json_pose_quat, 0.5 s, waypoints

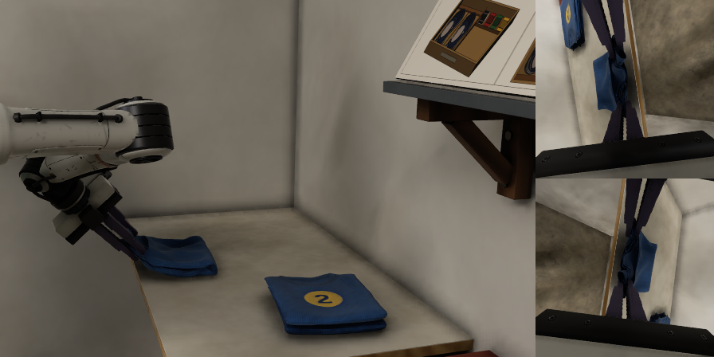R 441 91 59, 69 8 -72, 72 -16 67, 8. L 469 211 58, 61 -32 -73, -72 17 -68, 6. Base. Camera 20 -1137 489, 50 84 -21, 86 -51 2
{"right": {"position": [0.441, 0.091, 0.059], "rotation": [0.211, 0.697, 0.611, 0.310], "gripper": 0.008}, "left": {"position": [0.469, 0.211, 0.058], "rotation": [0.163, -0.553, 0.746, -0.332], "gripper": 0.006}, "base": [0.000, 0.000, 0.000]}

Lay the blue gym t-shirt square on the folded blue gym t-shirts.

{"right": {"position": [0.524, 0.066, 0.199], "rotation": [-0.012, 0.763, 0.633, 0.132], "gripper": 0.006}, "left": {"position": [0.548, 0.186, 0.199], "rotation": [-0.026, -0.625, 0.771, -0.119], "gripper": 0.005}}
